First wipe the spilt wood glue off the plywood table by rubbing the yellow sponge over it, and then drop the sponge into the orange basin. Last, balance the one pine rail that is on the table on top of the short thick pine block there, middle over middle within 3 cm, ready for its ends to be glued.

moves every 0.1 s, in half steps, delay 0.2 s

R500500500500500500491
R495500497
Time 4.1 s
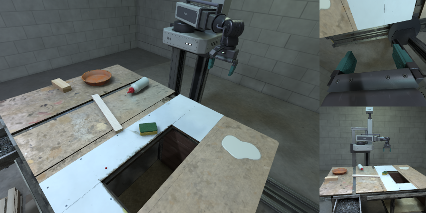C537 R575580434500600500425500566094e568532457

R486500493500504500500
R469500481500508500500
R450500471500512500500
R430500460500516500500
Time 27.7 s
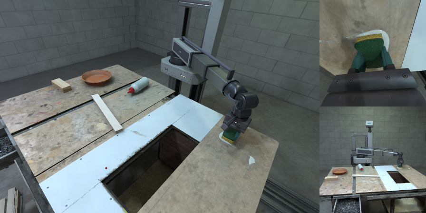C537 R587634380500600500425500566040e580586404

hold
hold
R497500505
R490500510
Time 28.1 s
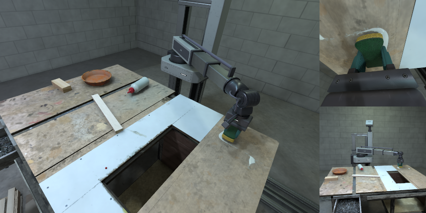C537 R587633380500600500425500566039e580584404

R483500518
R477500523
R480500523
R484500516
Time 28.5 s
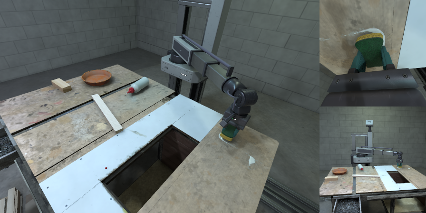C537 R584633383500600500425500566039e578584407

R493500507
hold
hold
R500500500
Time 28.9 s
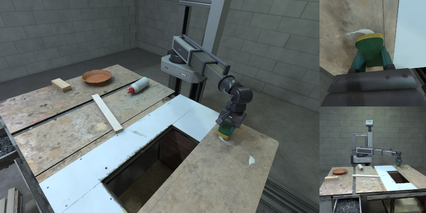C537 R582633385500600500425500566039e576584409

R500506500e501506503
R500516500e501516503
R500524500e501524503
R500520500e501520503
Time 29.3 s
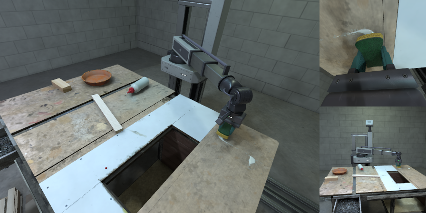C537 R582634385500600500425500566039e576585409

hold
hold
hold
R507500493
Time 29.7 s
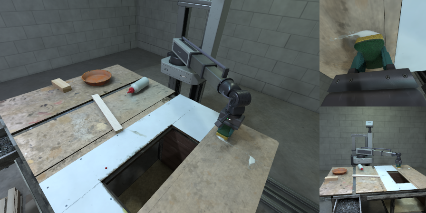C537 R582636385500600500425500566040e576587409

R517500485
R528500476
R535500470
R537500467
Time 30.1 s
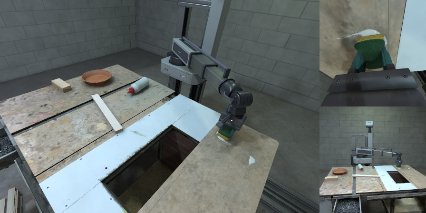C537 R586636382500600501425500566040e578587407

R537500467
R537500467
R539500468
R539500468
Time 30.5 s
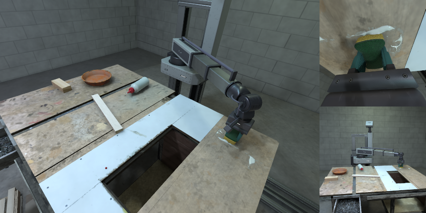C537 R591636377500600501425499566040e584587401

R539500468
R538500465
R538500465
R538500465
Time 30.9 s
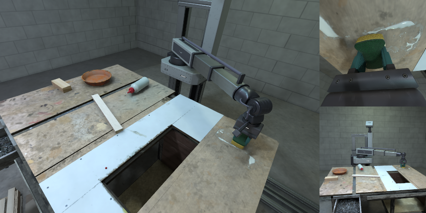C537 R599636370500600501425499566040e590587395

R539500468
R539500468
R539500468
R539500468
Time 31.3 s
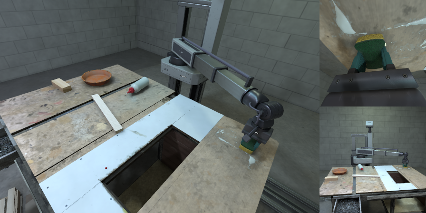C537 R605636365500600501425499567040e597587388

R537500467
R537500467
R537500467
R534500465
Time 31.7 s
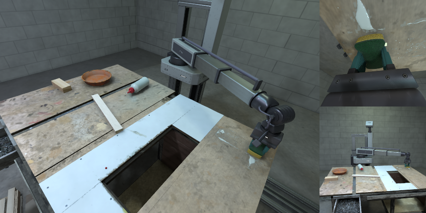C537 R612636359500600501425499566040e603587382

R525500464
R511500462
R496500463
R481500460
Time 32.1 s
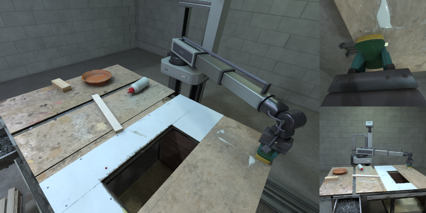C537 R616636353500600501425499566040e607587376

R470500458
R465500459
R464500461
R464500471
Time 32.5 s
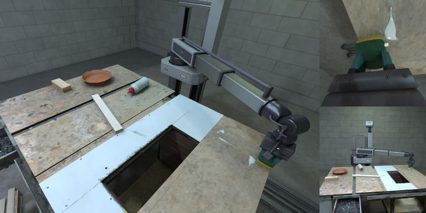C537 R612636346500600501425500566040e603587369

R463500480
R462500496
R464500510
R468500519499500502500
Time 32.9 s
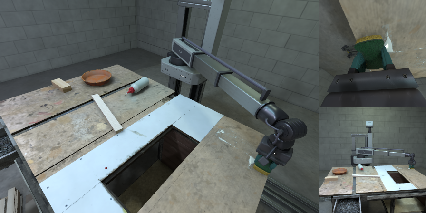C537 R604636343501600501425500566040e597587366

R470500523
R470500523
R469500525
R469500525
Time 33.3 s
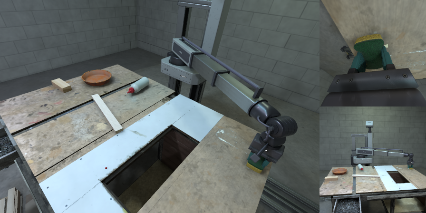C537 R600636346500600500425500566040e592587370

R470500526
R470500526
R470500526
R470500526
